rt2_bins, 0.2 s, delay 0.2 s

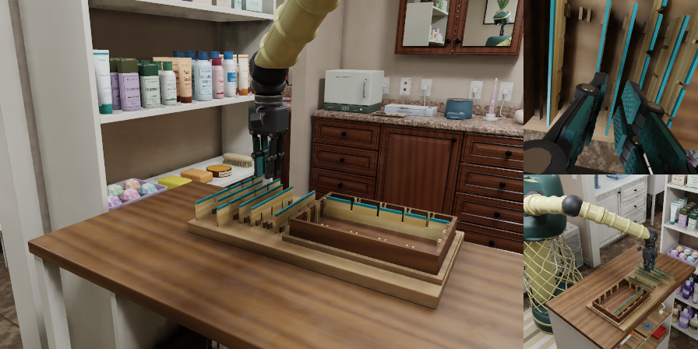R 918 -284 136, 1 0 -100, 50 87 0, 19. Base. Camera -4 -404 396, 95 14 -28, 15 -99 1

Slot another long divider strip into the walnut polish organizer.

0 129 131 128 128 128 129 212 128 128 128
